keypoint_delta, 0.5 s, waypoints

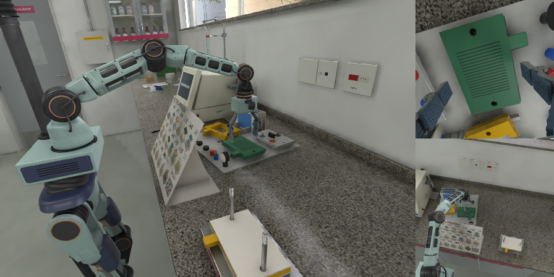R 133 418 931, -1 100 0, -89 -1 -46, 118. Base. Camera 498, -3 41 91, 100 7 0

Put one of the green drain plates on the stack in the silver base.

R500536498500500501500500501 B500500500
